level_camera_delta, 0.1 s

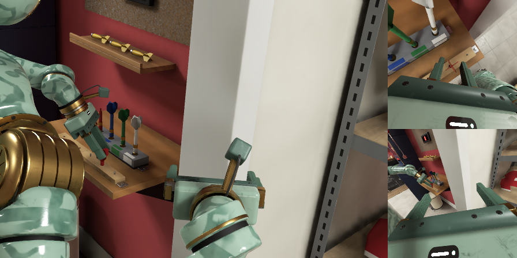R 60 352 644, 1 17 99, 100 0 -1, 110. L -189 560 1115, 55 84 -3, -6 0 -100, 38. Base. Camera 616, 4 39 92, 100 -9 0

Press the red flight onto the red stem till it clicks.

R500500500 L501511500 B500500500
